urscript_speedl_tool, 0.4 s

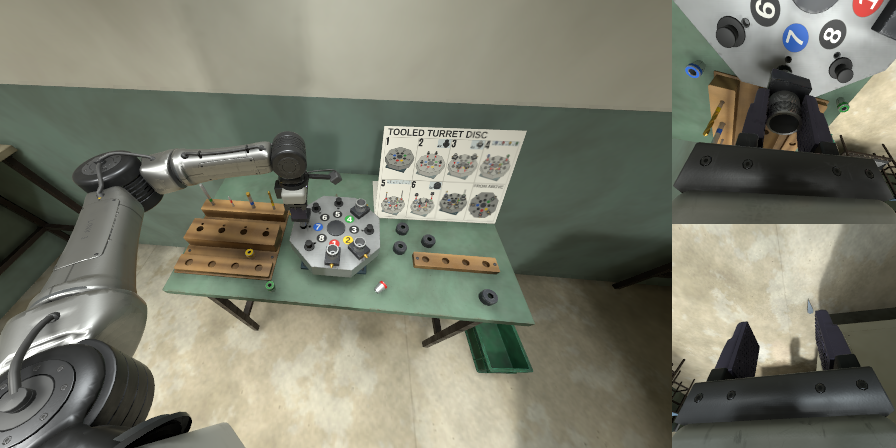R 419 366 -212, 0 100 0, 100 0 -3, 61. L -99 466 395, 0 100 0, 3 0 -100, 31. Base. Head 40 54. Camera 630, 0 80 59, 100 0 0

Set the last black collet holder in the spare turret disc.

speedl(in_tool([0.000, 0.000, 0.000, 0.00, 0.00, 0.00]), a=5) # right
rq_move(91) # right
speedl(in_tool([0.001, 0.000, 0.015, 0.00, -0.02, 0.00]), a=5) # left
rq_move(255) # left
set_base([0.000, 0.000, 0.000])
set_head([0.00, 0.00])
